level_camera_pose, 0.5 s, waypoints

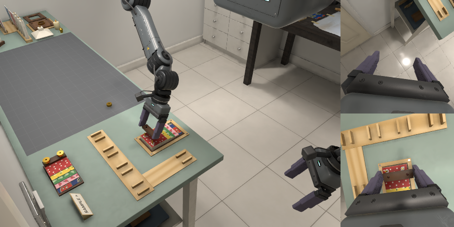R -98 765 818, -35 90 -27, -61 0 79, 81. L 317 657 461, -48 88 4, 11 1 99, 94. Base. Camera 830, -1 64 77, 100 2 0
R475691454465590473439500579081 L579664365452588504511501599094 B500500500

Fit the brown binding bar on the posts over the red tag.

R474692450465590473438500579073
